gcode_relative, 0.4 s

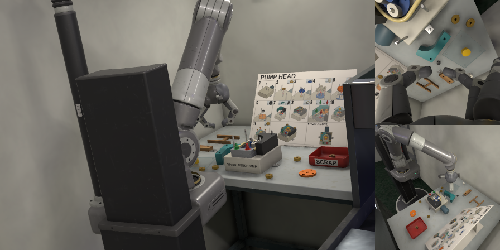R 623 130 133, 12 8 -99, -56 83 0, 23, tips 0 -25 158, 30 125 157, 0 22 160, -30 124 158. Camera -987 -661 597, 84 48 -24, 46 -87 -16

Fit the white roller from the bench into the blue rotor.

G91 G1 X6.0 Y107.2 Z-1.2 A0.9 B-1.1 C19.9 S23.0
